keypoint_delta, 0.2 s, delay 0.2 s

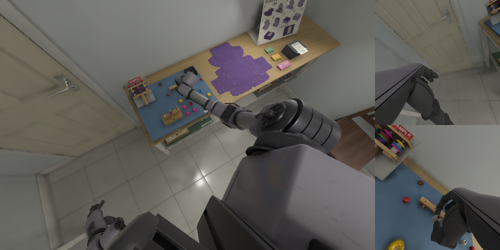R -50 826 558, 0 100 0, -50 0 87, 4, tips 15 31 108, 22 56 110, 5 44 67, -12 41 59, -27 39 53. L -346 695 -182, 0 100 0, 86 0 -51, 96, tips 15 12 123, 26 -105 124, 5 -106 125, -16 -106 122, -40 -102 103. Base. Camera 1710, 0 95 32, 100 0 0

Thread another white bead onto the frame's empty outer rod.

R493450417502500507498500492t501504498i500496498m500500500r500500501l500500500 L500500500 B500500500
